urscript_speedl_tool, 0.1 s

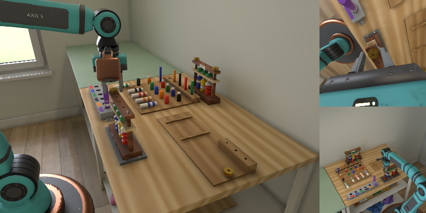R -171 322 783, 0 100 0, 99 0 17, 44. Base. Camera 1258, -1 45 89, 100 1 0

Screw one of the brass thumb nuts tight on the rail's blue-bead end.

speedl(in_tool([0.000, 0.000, 0.000, 0.00, 0.00, 0.00]), a=5)
rq_move(152)
set_base([0.000, 0.000, 0.00])
